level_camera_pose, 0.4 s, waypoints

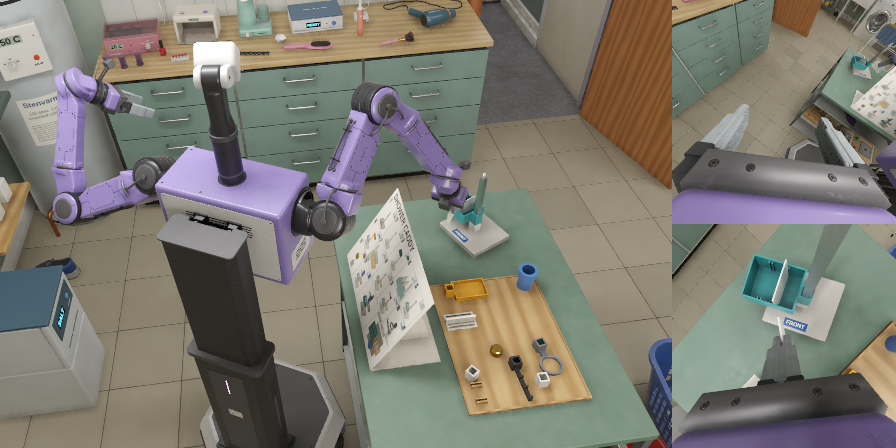R 314 1256 1323, 23 91 35, 87 -3 -50, 2. L -602 1000 1517, 68 62 39, 56 -10 -82, 94. Base. Camera 1419, -2 70 71, 100 3 0
R579814581523591535587497450002 L350750629568562539556490418094 B500500500

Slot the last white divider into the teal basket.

R586818606536591523560497420000
